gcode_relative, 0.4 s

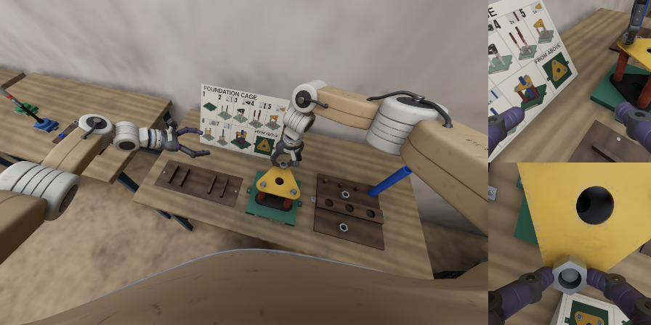R 447 -192 177, 1 0 -100, 7 100 0, 24, tips 0 -21 145, 0 20 146. L 522 109 252, 25 -83 -50, -96 -28 0, 83, tips 0 50 146, 0 -50 146. Base. Head -5 57. Camera 87 -5 774, 54 -5 -84, -9 -100 0

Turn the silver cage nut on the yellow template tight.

T1 G91 G1 X0.6 Y-0.1 Z-0.6 A0.5 B0.2 C-46.3 S9.1
